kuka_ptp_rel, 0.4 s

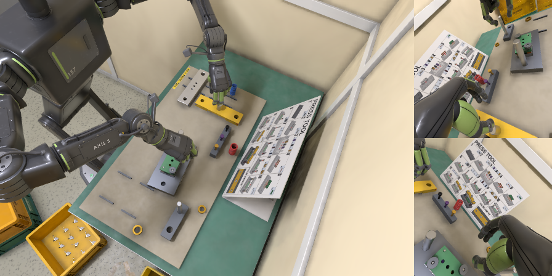R joints 104 37 -107 106 66 -55 60, 527 -85 195, 0 2 -100, 94 34 1, 34, tips 15 22 124, 23 71 125, 7 72 125, -10 41 66, -21 39 59. L joints 95 58 -103 103 92 -44 -1, 511 205 156, -1 0 -100, -70 71 0, 40, tips 15 -19 124, 24 -74 125, 6 -75 125, -10 -40 66, -21 -39 59. Torso joints 479. Base. Camera 719 -380 972, -16 44 -88, 89 46 7

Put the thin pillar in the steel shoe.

R: PTP_REL {A1 0.17, A2 4.55, A3 -1.55, A4 -4.66, A5 4.53, A6 3.90, A7 -10.40}
R: GRIP(34.2)
L: PTP_REL {A1 0.12, A2 0.04, A3 0.06, A4 0.04, A5 0.10, A6 -0.14, A7 -0.01}
SET_torso({t1 -1.2})
